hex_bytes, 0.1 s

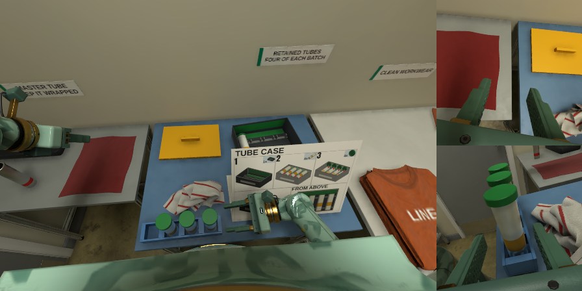R 33 598 147, -96 28 -7, -7 1 100, 60. L -399 395 310, 7 82 57, 99 -1 -11, 47. Base. Camera 717, 0 81 58, 100 0 0

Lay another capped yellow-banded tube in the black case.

8017FA89280080080073E80080080080080080091B800800800
